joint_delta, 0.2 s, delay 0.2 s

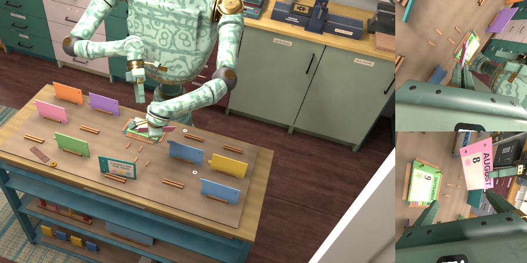R joints 47 26 -76 132 52 -105 -3, 364 -1 213, 54 36 -76, 63 44 65, 110. L joints 69 18 -67 59 138 -124 21, 479 95 202, -43 -33 -84, -75 -38 54, 3. Torso joints 455. Base. Camera 1346 463 1166, -68 -15 -72, -31 95 10

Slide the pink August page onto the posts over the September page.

R517518487445489665329500 L443495508518581584606497 B500500500
